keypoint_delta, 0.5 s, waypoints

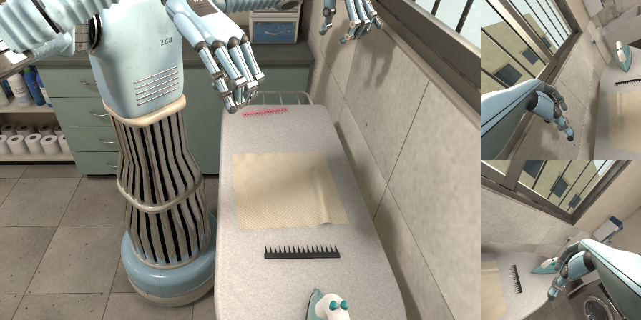R -14 276 499, 1 100 0, 64 0 -77, 45, tips 19 46 128, 25 107 127, 6 108 127, -11 127 123, -35 155 102. L 240 296 826, 1 100 -1, -66 1 75, 46, tips 19 -45 128, 25 -109 129, 7 -107 127, -11 -127 122, -36 -162 97. Camera 1520, 0 65 76, 100 -1 0

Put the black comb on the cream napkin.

R588641463524502503477499488t499499500i500500500m500500500r500500500l502495503 L417626595520501504485499492t500500500i500502499m500500499r500500500l499497497
